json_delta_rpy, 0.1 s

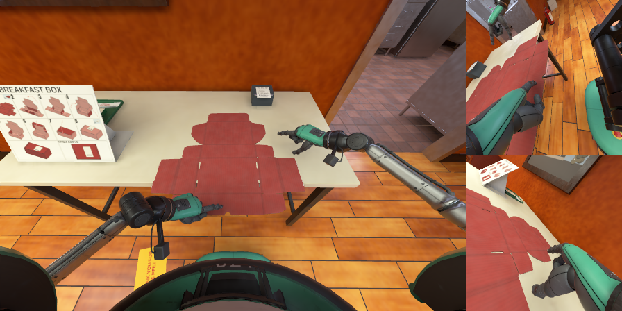R 518 -228 885, 27 25 -93, 68 63 37, 44, tips 17 19 127, 17 115 120, 6 42 70, -10 38 62, -21 38 57. L 257 132 803, -6 8 -100, -54 84 10, 0, tips 26 -84 88, 27 -143 97, 5 -40 64, -10 -38 58, -21 -38 54. Base. Head 0 48. Camera 109 0 1348, 62 0 -79, 0 -100 0

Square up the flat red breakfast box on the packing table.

{"right": {"grip": 0.73, "thumb": {"thumb_x": -0.7, "thumb_y": -1.4, "thumb_z": -0.4}}}
